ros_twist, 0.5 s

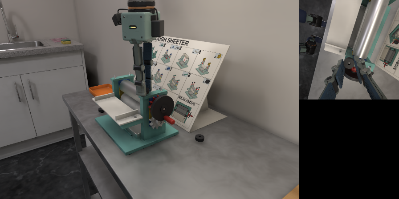R 452 62 984, 0 0 -100, 83 56 0, 25. Base. Camera 186 -389 1171, 49 78 -40, 84 -54 -2

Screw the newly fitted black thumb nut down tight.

twist: {linear: {x: -0.001, y: 0.002, z: 0.000}, angular: {x: 0.02, y: 0.00, z: -2.09}}
gripper: {position: 0.000}
cmd_vel: {linear: {x: 0.000, y: 0.000}, angular: {z: 0.000}}
